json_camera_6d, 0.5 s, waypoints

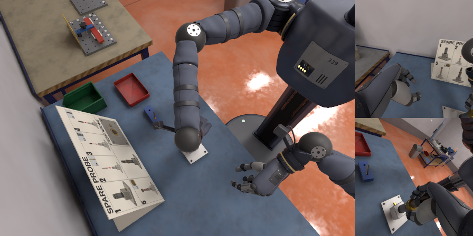R 58 60 831, 2 48 88, 38 -82 43, 33, tips 17 24 124, 23 71 125, 6 71 125, -10 43 56, -22 42 51. L 176 173 665, -55 14 83, 43 -79 43, 15, tips 15 -26 125, 15 -67 125, 6 -44 75, -10 -40 66, -21 -39 60. Base. Camera 1723, -1 -47 -88
{"right": {"position": [0.058, 0.060, 0.831], "rotation": [-0.923, -0.329, 0.198, 0.383, -0.816, 0.433], "gripper": 0.033, "thumb": [0.017, 0.024, 0.124], "index": [0.023, 0.071, 0.125], "middle": [0.006, 0.071, 0.125], "ring": [-0.010, 0.043, 0.056], "little": [-0.022, 0.042, 0.051]}, "left": {"position": [0.176, 0.173, 0.665], "rotation": [-0.716, -0.590, -0.372, 0.434, -0.794, 0.425], "gripper": 0.015, "thumb": [0.015, -0.026, 0.125], "index": [0.015, -0.067, 0.125], "middle": [0.006, -0.044, 0.075], "ring": [-0.010, -0.040, 0.066], "little": [-0.021, -0.039, 0.060]}, "base": [0.000, 0.000, 0.000]}

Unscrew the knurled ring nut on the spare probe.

{"right": {"position": [0.058, 0.059, 0.831], "rotation": [-0.715, -0.611, 0.340, 0.699, -0.634, 0.330], "gripper": 0.037, "thumb": [0.016, 0.021, 0.124], "index": [0.023, 0.073, 0.125], "middle": [0.006, 0.073, 0.125], "ring": [-0.010, 0.041, 0.062], "little": [-0.021, 0.040, 0.055]}, "left": {"position": [0.177, 0.173, 0.665], "rotation": [-0.716, -0.590, -0.372, 0.434, -0.794, 0.426], "gripper": 0.014, "thumb": [0.015, -0.027, 0.124], "index": [0.015, -0.067, 0.125], "middle": [0.007, -0.044, 0.075], "ring": [-0.010, -0.040, 0.066], "little": [-0.021, -0.039, 0.060]}, "base": [0.000, 0.000, 0.000]}
